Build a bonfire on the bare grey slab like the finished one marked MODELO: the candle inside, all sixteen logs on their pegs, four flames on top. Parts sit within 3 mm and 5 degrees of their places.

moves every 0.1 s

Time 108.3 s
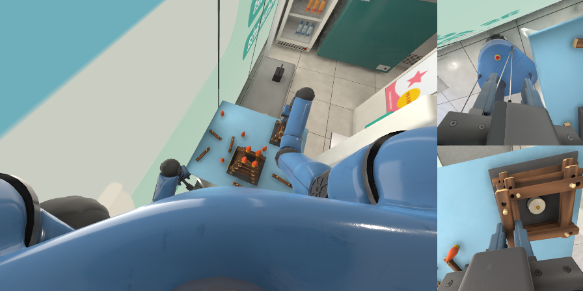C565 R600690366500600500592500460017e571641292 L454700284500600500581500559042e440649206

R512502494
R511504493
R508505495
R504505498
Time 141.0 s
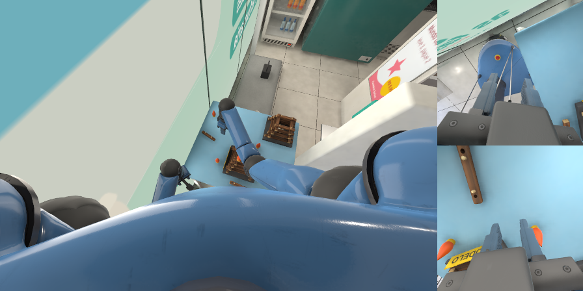C565 R508702360500600499555500583033e539645286 L454700284500600500581500559042e440649206

R446514501501505501500
R450513501501504500500
R459511501500503500500
R471507501500502501500
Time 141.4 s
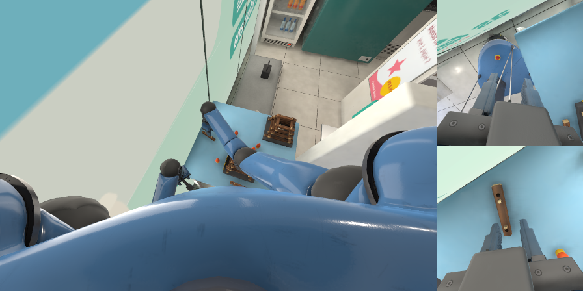C565 R488708361501600499560500580033e528639292 L454700284500600500581500559042e440649206

R483504500
hold
R499500500
hold
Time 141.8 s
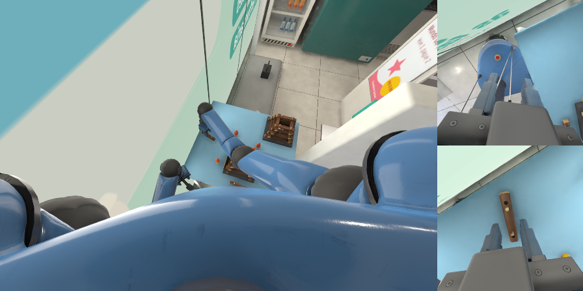C565 R484708361500600500560500580033e525638293 L454700284500600500581500559042e440649206

hold
R500508500
R500517500
R500519500
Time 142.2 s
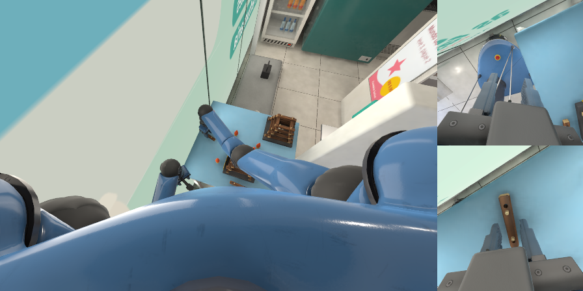C565 R484713361500600500560500580033e525637294 L454700284500600500581500559042e440649206

R500517500
R501511499
R500505500500500500467
hold
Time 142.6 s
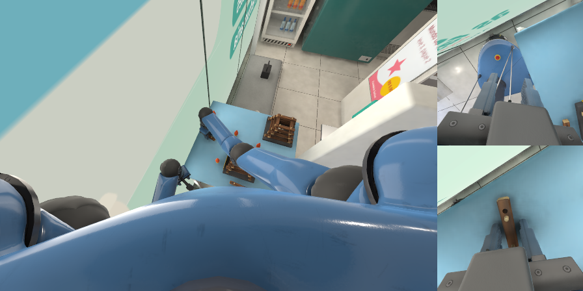C565 R484718361500600499560500580033e524636295 L454700284500600500581500559042e440649206

hold
hold
hold
hold
R502499500
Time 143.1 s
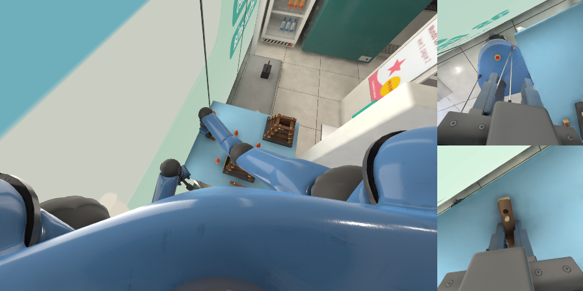C565 R484718361500600500560500580017e524636296 L454700284500600500581500559042e440649206

R508493500500503500500
R517485502500506500500
R531477504500510500500
R543472505500514500500
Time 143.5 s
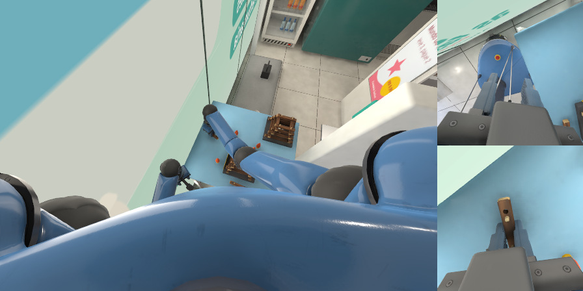C565 R493711362500600500567500574017e530640292 L454700284500600500581500559042e440649206

R550473505500517500500
R553476506500518499500
R555479507499519499500
R556481507499519500500
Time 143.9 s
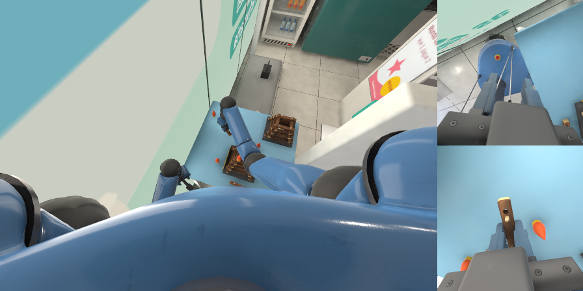C565 R515700364499600500585500553017e540644288 L454700284500600500581500559042e440649206

R557482507500519500500
R557484506500520499500
R557485507500520499500
R557486507500519499500
